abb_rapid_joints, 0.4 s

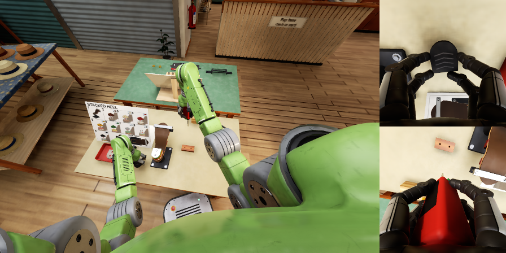R joints -7 -2 85 30 119 149 46, 538 -138 294, -1 0 -100, 17 98 0, 20, tips 20 -18 145, 18 18 145, -18 17 145, -18 -18 145. L joints 5 -14 38 68 143 113 23, 452 228 36, 0 0 -100, 43 90 0, 44, tips 19 31 147, 18 -29 146, -18 -24 146, -18 16 143. Torso joints 827. Base. Camera 102 -20 860, 52 -16 -84, -28 -96 0
T_ROB_R: MoveAbsJ [-7.3,-2.1,85.5,29.6,119.0,149.3,46.1], vmax, fine, tool0;
T_ROB_R: g_MoveTo 19.7;
T_ROB_R: Set_thumb [19.8,-17.6,145.1];
T_ROB_R: Set_index [18.4,18.1,145.4];
T_ROB_R: Set_middle [-18.4,17.0,145.0];
T_ROB_R: Set_ring [-18.4,-17.6,145.0];
T_ROB_L: MoveAbsJ [4.7,-13.5,38.0,68.1,143.1,112.7,23.0], vmax, fine, tool0;
T_ROB_L: g_MoveTo 43.6;
T_ROB_L: Set_thumb [19.4,30.9,147.0];
T_ROB_L: Set_index [18.4,-28.7,146.0];
T_ROB_L: Set_middle [-18.4,-24.1,145.5];
T_ROB_L: Set_ring [-18.4,16.3,142.9];
Set_torso [826.7];
Set_base [0.0,0.0,0.0];

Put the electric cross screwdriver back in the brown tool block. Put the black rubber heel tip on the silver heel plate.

T_ROB_R: MoveAbsJ [3.3,9.4,75.9,23.2,126.8,139.2,31.4], vmax, fine, tool0;
T_ROB_R: g_MoveTo 5.0;
T_ROB_R: Set_thumb [18.7,3.8,134.8];
T_ROB_R: Set_index [18.4,-14.4,128.9];
T_ROB_R: Set_middle [-18.4,-14.4,128.7];
T_ROB_R: Set_ring [-18.4,13.9,128.4];
T_ROB_L: MoveAbsJ [4.7,-13.4,38.0,67.9,143.0,112.8,23.0], vmax, fine, tool0;
T_ROB_L: g_MoveTo 28.6;
T_ROB_L: Set_thumb [18.7,16.1,143.3];
T_ROB_L: Set_index [18.4,-12.7,141.7];
T_ROB_L: Set_middle [-18.4,-14.7,142.6];
T_ROB_L: Set_ring [-18.4,23.1,145.5];
Set_torso [827.8];
